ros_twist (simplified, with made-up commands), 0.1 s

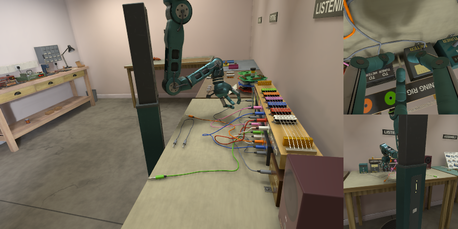R 354 2 100, 60 2 -80, 65 57 50, 28, tips 0 -22 152, 19 11 153, -19 11 152. Base. Camera -30 -1035 505, 3 92 -38, 99 -7 -10

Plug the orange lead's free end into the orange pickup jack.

twist: {linear: {x: -0.029, y: 0.069, z: -0.001}, angular: {x: 0.84, y: -0.16, z: -1.16}}
gripper: {position: 0.027}
thumb: {thumb_x: 0.000, thumb_y: 0.000, thumb_z: 0.000}
index: {index_x: 0.000, index_y: 0.000, index_z: 0.000}
middle: {middle_x: 0.000, middle_y: 0.000, middle_z: 0.000}
cmd_vel: {linear: {x: 0.000, y: 0.000}, angular: {z: 0.00}}
